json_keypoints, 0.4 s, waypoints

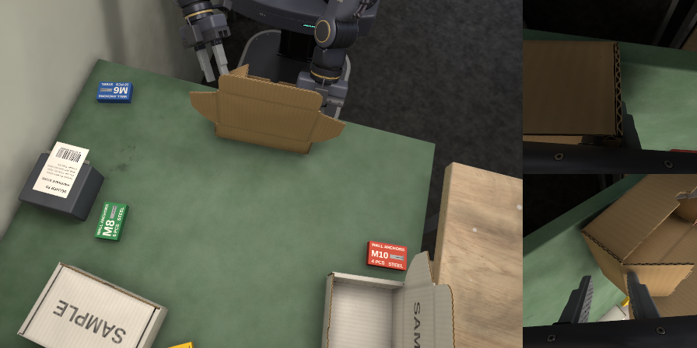R 481 -101 885, 64 47 -61, 0 79 61, 38. L 517 141 822, 59 1 -81, -4 100 -1, 10. Base. Camera 961 142 1629, -34 -9 -93, -28 96 1
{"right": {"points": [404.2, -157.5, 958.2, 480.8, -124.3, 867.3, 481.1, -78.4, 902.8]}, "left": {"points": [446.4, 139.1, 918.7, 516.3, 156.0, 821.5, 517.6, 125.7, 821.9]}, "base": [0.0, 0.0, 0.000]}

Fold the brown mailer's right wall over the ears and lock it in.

{"right": {"points": [455.2, -112.7, 950.3, 526.7, -102.3, 849.9, 526.7, -47.1, 873.6]}, "left": {"points": [443.6, 133.9, 915.1, 515.4, 144.5, 819.0, 515.5, 123.4, 819.1]}, "base": [0.1, 0.2, 0.000]}
